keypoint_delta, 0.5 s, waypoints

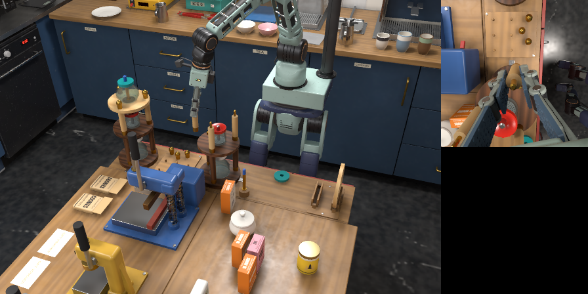R -122 903 1432, -18 98 1, 10 1 100, 20. Base. Camera 1172, -2 60 80, 100 3 0

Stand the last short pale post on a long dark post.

R543492491504500510502499491 B500500500
